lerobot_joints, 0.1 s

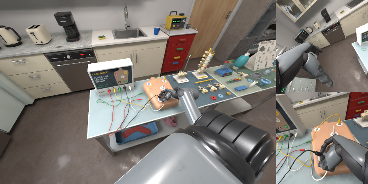R joints -26 15 32 121 54 -67 33, 392 -454 86, 34 63 -70, 74 -64 -21, 0, tips 16 34 109, 25 56 111, 6 44 66, -13 41 59. L joints 88 90 -39 108 95 -97 42, 521 295 598, 0 0 -100, -100 0 0, 96, tips 17 13 122, 29 -106 123, 6 -107 125, -18 -107 121. Torso joints 707. Base. Head -36 47. Camera 114 -46 661, 55 -40 -74, -59 -81 0
{"right_j1.pos": -25.7, "right_j2.pos": 15.4, "right_j3.pos": 31.9, "right_j4.pos": 120.9, "right_j5.pos": 54.1, "right_j6.pos": -67.0, "right_j7.pos": 33.3, "right_grip.pos": 0, "right_thumb_x.pos": 16.1, "right_thumb_y.pos": 33.6, "right_thumb_z.pos": 108.6, "right_index_x.pos": 24.7, "right_index_y.pos": 55.5, "right_index_z.pos": 110.6, "right_middle_x.pos": 5.6, "right_middle_y.pos": 43.7, "right_middle_z.pos": 66.2, "right_ring_x.pos": -13.4, "right_ring_y.pos": 41.3, "right_ring_z.pos": 58.6, "left_j1.pos": 88.0, "left_j2.pos": 89.9, "left_j3.pos": -39.4, "left_j4.pos": 107.9, "left_j5.pos": 94.8, "left_j6.pos": -97.4, "left_j7.pos": 42.0, "left_grip.pos": 100, "left_thumb_x.pos": 16.9, "left_thumb_y.pos": 12.7, "left_thumb_z.pos": 121.9, "left_index_x.pos": 29.1, "left_index_y.pos": -106.0, "left_index_z.pos": 123.5, "left_middle_x.pos": 5.6, "left_middle_y.pos": -106.9, "left_middle_z.pos": 124.6, "left_ring_x.pos": -18.0, "left_ring_y.pos": -107.0, "left_ring_z.pos": 121.0, "t1.pos": 707.3, "forward.pos": 0.0, "left.pos": 0.0, "turn_left.pos": 0.0, "pan.pos": -35.8, "tilt.pos": 47.4}

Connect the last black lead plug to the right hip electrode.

{"right_j1.pos": -25.6, "right_j2.pos": 15.1, "right_j3.pos": 31.5, "right_j4.pos": 120.0, "right_j5.pos": 53.9, "right_j6.pos": -66.2, "right_j7.pos": 32.5, "right_grip.pos": 0, "right_thumb_x.pos": 17.6, "right_thumb_y.pos": 40.5, "right_thumb_z.pos": 105.7, "right_index_x.pos": 23.7, "right_index_y.pos": 48.6, "right_index_z.pos": 106.5, "right_middle_x.pos": 5.6, "right_middle_y.pos": 44.6, "right_middle_z.pos": 64.2, "right_ring_x.pos": -13.3, "right_ring_y.pos": 42.0, "right_ring_z.pos": 58.5, "left_j1.pos": 88.0, "left_j2.pos": 89.8, "left_j3.pos": -39.4, "left_j4.pos": 107.9, "left_j5.pos": 94.7, "left_j6.pos": -97.4, "left_j7.pos": 42.0, "left_grip.pos": 100, "left_thumb_x.pos": 16.9, "left_thumb_y.pos": 12.7, "left_thumb_z.pos": 121.9, "left_index_x.pos": 29.1, "left_index_y.pos": -106.0, "left_index_z.pos": 123.5, "left_middle_x.pos": 5.6, "left_middle_y.pos": -106.9, "left_middle_z.pos": 124.6, "left_ring_x.pos": -18.0, "left_ring_y.pos": -107.0, "left_ring_z.pos": 121.0, "t1.pos": 707.3, "forward.pos": 0.0, "left.pos": 0.0, "turn_left.pos": 0.0, "pan.pos": -35.8, "tilt.pos": 47.4}
